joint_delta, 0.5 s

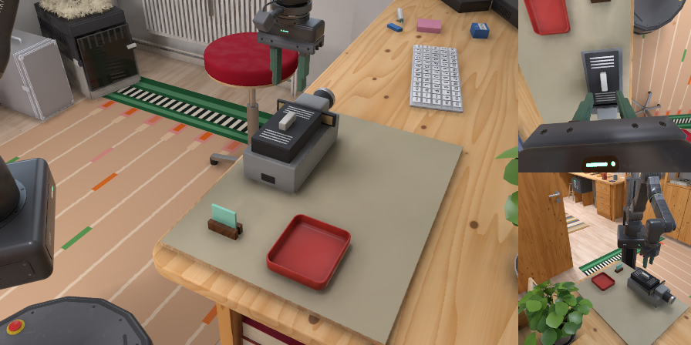R joints -10 44 66 0 70 -33, 654 30 214, -1 0 -100, -68 73 0, 42. Torso joints 456. Base. Camera 366 -717 642, 22 74 -63, 95 -30 -2

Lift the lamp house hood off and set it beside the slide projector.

R500515510501472502500 B500500500
